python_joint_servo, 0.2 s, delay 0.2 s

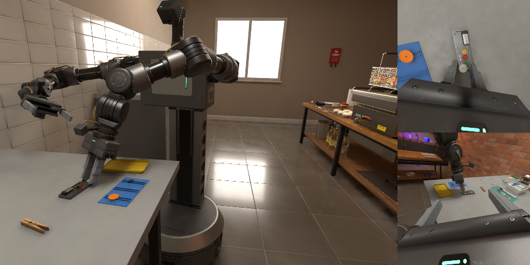R joints 67 68 -78 103 -10 30 -132, 571 -262 165, 38 91 -17, 87 -29 40, 110. L joints 99 -4 -123 63 -45 6 -36, 692 -13 22, 36 -20 -91, -36 -93 6, 30. Torso joints 635. Camera 1166 453 335, -92 -27 -28, -29 96 2
right.servo_j([1.162, 1.194, -1.361, 1.805, -0.177, 0.532, -2.304])
right.gripper.move(0.110)
left.servo_j([1.731, -0.062, -2.145, 1.102, -0.786, 0.106, -0.628])
left.gripper.move(0.030)
torso.move(0.635)

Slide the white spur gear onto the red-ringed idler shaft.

left.servo_j([1.730, -0.063, -2.146, 1.102, -0.785, 0.107, -0.632])
left.gripper.move(0.022)
